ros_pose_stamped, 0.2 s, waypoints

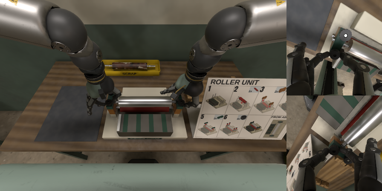R 391 -164 134, -1 0 -100, 71 70 -1, 25, tips 0 -23 144, 23 89 140, 0 20 146, -23 78 145. L 387 148 135, 0 1 -100, 36 -93 0, 25, tips 0 23 144, 23 -80 145, 0 -19 146, -23 -79 144. Base. Head 0 55. Camera 127 -1 558, 57 0 -82, 0 -100 0
right_pose: {position: {x: 0.3910, y: -0.1640, z: 0.1344}, orientation: {x: -0.387, y: -0.922, z: 0.002, w: 0.005}}
right_gripper: {position: 0.0247}
right_thumb: {thumb_x: 0.0000, thumb_y: -0.0225, thumb_z: 0.1440}
right_index: {index_x: 0.0230, index_y: 0.0892, index_z: 0.1399}
right_middle: {middle_x: 0.0000, middle_y: 0.0199, middle_z: 0.1464}
right_ring: {ring_x: -0.0230, ring_y: 0.0781, ring_z: 0.1455}
left_pose: {position: {x: 0.3868, y: 0.1475, z: 0.1355}, orientation: {x: -0.983, y: -0.181, z: 0.000, w: 0.003}}
left_gripper: {position: 0.0247}
left_thumb: {thumb_x: 0.0000, thumb_y: 0.0230, thumb_z: 0.1442}
left_index: {index_x: 0.0230, index_y: -0.0796, index_z: 0.1448}
left_middle: {middle_x: 0.0000, middle_y: -0.0194, middle_z: 0.1459}
left_ring: {ring_x: -0.0230, ring_y: -0.0787, ring_z: 0.1440}
base: {forward: 0.0000, left: 0.0000, turn_left: 0.000}
head: {pan: 0.000, tilt: 0.959}

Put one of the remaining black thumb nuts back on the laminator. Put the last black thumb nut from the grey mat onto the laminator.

right_pose: {position: {x: 0.3896, y: -0.1629, z: 0.1364}, orientation: {x: -0.160, y: -0.987, z: 0.002, w: 0.004}}
right_gripper: {position: 0.0359}
right_thumb: {thumb_x: 0.0000, thumb_y: -0.0291, thumb_z: 0.1446}
right_index: {index_x: 0.0230, index_y: 0.0937, index_z: 0.1364}
right_middle: {middle_x: 0.0000, middle_y: 0.0258, middle_z: 0.1464}
right_ring: {ring_x: -0.0230, ring_y: 0.0891, ring_z: 0.1395}
left_pose: {position: {x: 0.3872, y: 0.1474, z: 0.1371}, orientation: {x: -0.913, y: -0.408, z: -0.002, w: 0.003}}
left_gripper: {position: 0.0353}
left_thumb: {thumb_x: 0.0000, thumb_y: 0.0291, thumb_z: 0.1443}
left_index: {index_x: 0.0230, index_y: -0.0901, index_z: 0.1383}
left_middle: {middle_x: 0.0000, middle_y: -0.0259, middle_z: 0.1459}
left_ring: {ring_x: -0.0230, ring_y: -0.0892, ring_z: 0.1385}
base: {forward: -0.0001, left: 0.0000, turn_left: 0.000}
